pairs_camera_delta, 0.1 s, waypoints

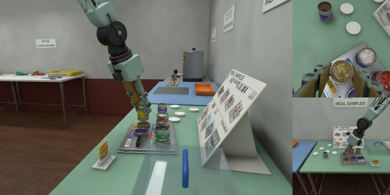R -18 44 865, 32 81 49, 68 16 -72, 50. Base. Camera 1205, -2 -97 -23

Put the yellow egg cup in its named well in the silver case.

position x=+2 y=+5 z=-3 rotation rx=-0.8 ry=+0.0 rz=+0.4 grip=-10 | base forward=+0 left=+0 turn_left=+0.0
